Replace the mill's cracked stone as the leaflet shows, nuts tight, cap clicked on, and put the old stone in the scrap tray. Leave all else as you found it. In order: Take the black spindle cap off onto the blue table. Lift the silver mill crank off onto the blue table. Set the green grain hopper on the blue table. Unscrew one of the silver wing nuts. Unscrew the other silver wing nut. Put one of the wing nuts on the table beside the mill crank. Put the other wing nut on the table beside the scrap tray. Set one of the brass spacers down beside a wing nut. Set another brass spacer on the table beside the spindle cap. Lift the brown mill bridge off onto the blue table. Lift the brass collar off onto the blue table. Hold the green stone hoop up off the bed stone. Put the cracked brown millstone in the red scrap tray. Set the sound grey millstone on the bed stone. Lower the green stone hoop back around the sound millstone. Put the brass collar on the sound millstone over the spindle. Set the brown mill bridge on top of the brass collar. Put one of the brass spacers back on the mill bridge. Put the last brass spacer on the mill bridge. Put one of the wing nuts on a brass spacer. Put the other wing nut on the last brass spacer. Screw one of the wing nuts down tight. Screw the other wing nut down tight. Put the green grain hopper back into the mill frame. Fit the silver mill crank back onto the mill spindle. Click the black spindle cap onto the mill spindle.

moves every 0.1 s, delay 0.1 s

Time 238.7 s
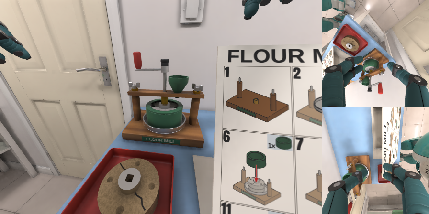C524 R536481297501600500485500401034t500474645i512525646m488525646e605419271 L440497297534591524441501581055t500536646i512464647m488464646e378444221 E486524

done
